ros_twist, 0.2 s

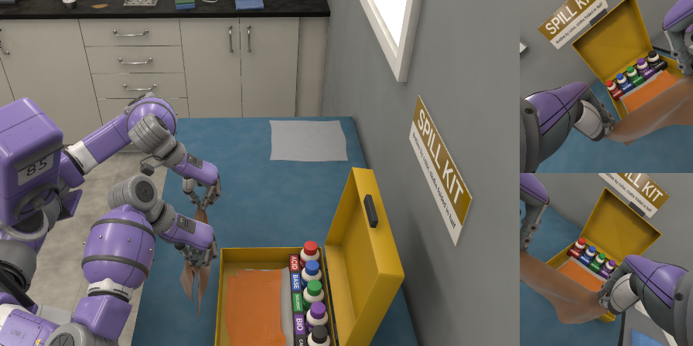R 505 -84 1022, 0 0 -100, 100 -1 0, 0, tips 15 35 123, 23 47 125, 6 49 122, -10 43 56. L 505 95 1021, 0 0 -100, -100 1 0, 0, tips 14 -37 123, 22 -44 123, 6 -50 125, -11 -43 56. Base. Camera 622 -822 1838, 1 78 -62, 100 -2 0

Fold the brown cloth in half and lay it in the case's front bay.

right_twist: {linear: {x: 0.000, y: 0.000, z: 0.000}, angular: {x: 0.00, y: 0.00, z: 0.00}}
right_gripper: {position: 0.000}
right_thumb: {thumb_x: 0.000, thumb_y: 0.000, thumb_z: 0.000}
right_index: {index_x: 0.000, index_y: 0.000, index_z: 0.000}
right_middle: {middle_x: 0.000, middle_y: 0.000, middle_z: 0.000}
right_ring: {ring_x: 0.000, ring_y: 0.000, ring_z: 0.000}
left_twist: {linear: {x: 0.000, y: 0.000, z: 0.000}, angular: {x: 0.00, y: 0.00, z: 0.00}}
left_gripper: {position: 0.000}
left_thumb: {thumb_x: 0.000, thumb_y: 0.000, thumb_z: 0.000}
left_index: {index_x: 0.000, index_y: 0.000, index_z: 0.000}
left_middle: {middle_x: 0.000, middle_y: 0.000, middle_z: 0.000}
left_ring: {ring_x: 0.000, ring_y: 0.000, ring_z: 0.000}
cmd_vel: {linear: {x: 0.002, y: -0.074}, angular: {z: 0.00}}
